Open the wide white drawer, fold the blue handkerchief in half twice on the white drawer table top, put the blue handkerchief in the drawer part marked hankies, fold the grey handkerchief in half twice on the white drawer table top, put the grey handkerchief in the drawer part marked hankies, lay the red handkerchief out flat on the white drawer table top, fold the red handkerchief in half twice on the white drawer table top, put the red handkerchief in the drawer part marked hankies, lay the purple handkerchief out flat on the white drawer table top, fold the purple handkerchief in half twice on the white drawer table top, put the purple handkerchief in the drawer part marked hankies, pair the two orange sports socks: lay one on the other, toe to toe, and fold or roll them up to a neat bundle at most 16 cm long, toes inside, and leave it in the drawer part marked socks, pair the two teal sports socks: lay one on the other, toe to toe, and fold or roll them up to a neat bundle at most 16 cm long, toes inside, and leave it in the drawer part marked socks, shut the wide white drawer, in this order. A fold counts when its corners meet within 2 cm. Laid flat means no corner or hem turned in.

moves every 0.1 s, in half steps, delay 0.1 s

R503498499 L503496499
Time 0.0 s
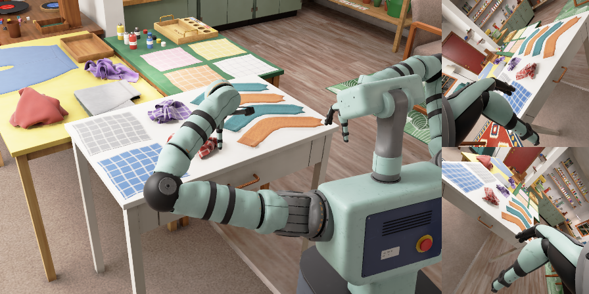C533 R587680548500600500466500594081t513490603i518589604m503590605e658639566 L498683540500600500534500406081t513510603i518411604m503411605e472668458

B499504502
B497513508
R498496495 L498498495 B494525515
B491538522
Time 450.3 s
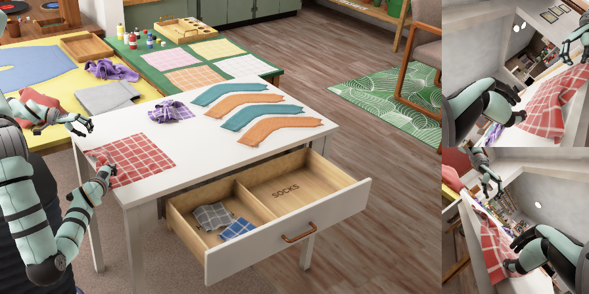C533 R411747572513576563516435575022t513522604i517556605m503557605e394725452 L382732622564577497423564503018t513475603i518445604m503442605e262704637

L524514505t500498500i500501500
L523516507t501493498i500504499m500503499
L521518506t500502501i500499501m500500501
L521522506i500498501m500500501
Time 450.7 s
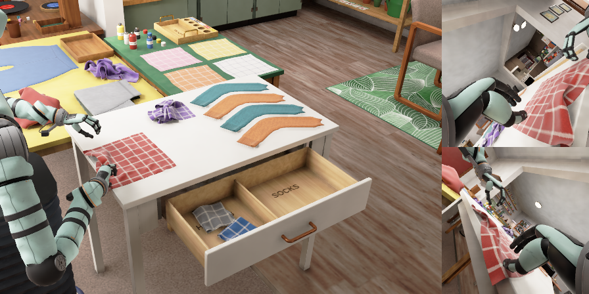C533 R411747572513576563516435575022t513522604i517556605m503557605e394725452 L388735624564577497424564503017t513474603i518446605m503444605e268707639

Rt500493501 L516518504
L511512501
L504508500
hold
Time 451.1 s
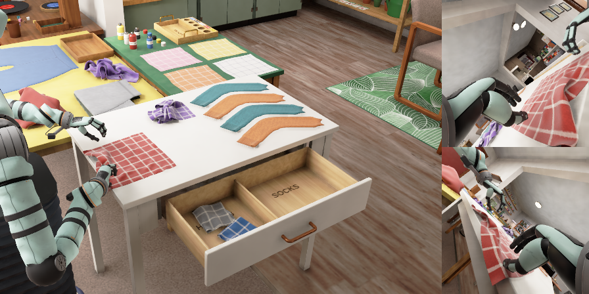C533 R411747572513576563516436575022t513522604i517556605m503557605e394725452 L392738625564576497424564503021t513477605i518444606m503443605e272710639

hold
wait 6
L497512496
L497524496
L497528496
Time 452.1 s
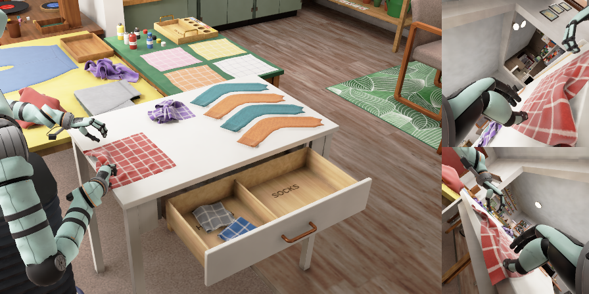C533 R411747572513576563516435575022t513522604i517556605m503557605e394725452 L392740625564577497423564503021t513478605i518444606m503443605e272711638

L496528498502500501500
L496528498
Rt500494501 L497526496
L499516497
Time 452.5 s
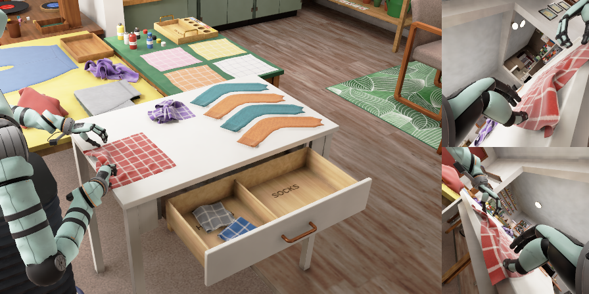C533 R411747572513576563516435575022t513522604i517556605m503557605e394725452 L392745625564577498423564503021t513478605i518444606m503443605e272714636

hold
Lt500503500
hold
Lt500504501
Lt500505501
L496502498
L487504494t499505501
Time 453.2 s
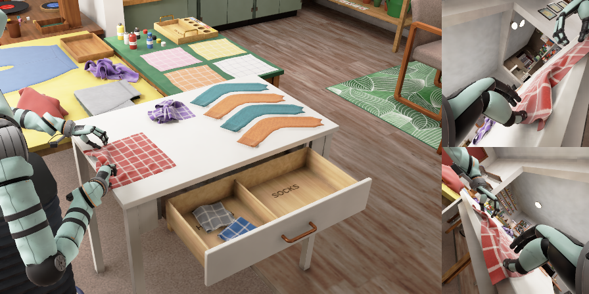C533 R411747572513576563516435575022t513522604i517556605m503557605e394725452 L392747625564577498423564503019t513476604i518444606m503443605e273714635

L479504489t499506501
L473504487
L471504486t500507501
L473504487t500508501
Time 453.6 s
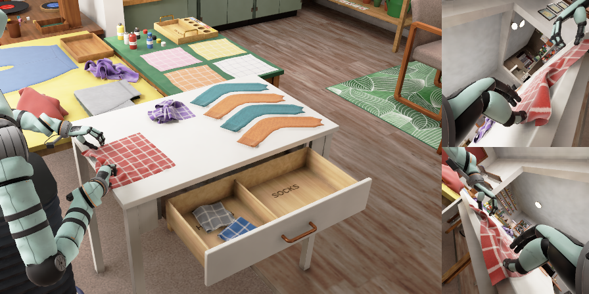C533 R411747572513576563516435575022t513522604i517556605m503557605e394725452 L388747623564577498423564503019t512475604i518444606m503443605e268714632

L475504488
L484504492t501509501
hold
hold
